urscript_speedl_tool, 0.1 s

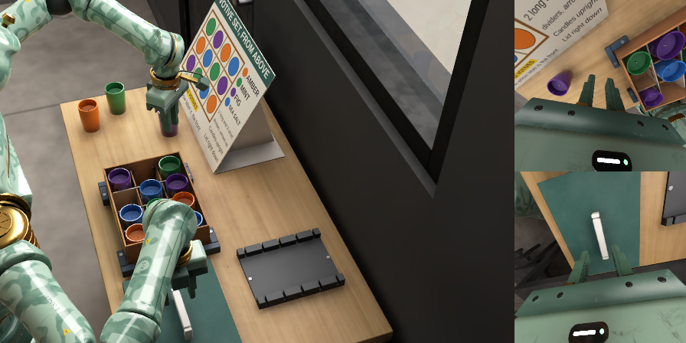R -130 1144 791, 1 100 0, 94 -1 33, 40. L -183 1128 1261, 0 100 -1, -43 -1 -90, 20. Base. Camera 1258, 1 71 70, 100 -2 0

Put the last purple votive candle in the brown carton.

speedl(in_tool([0.000, 0.000, 0.000, 0.00, 0.00, 0.00]), a=5) # right
rq_move(162) # right
speedl(in_tool([-0.119, -0.209, -0.001, 0.04, 0.07, 0.01]), a=5) # left
rq_move(208) # left
set_base([0.000, 0.000, 0.00])
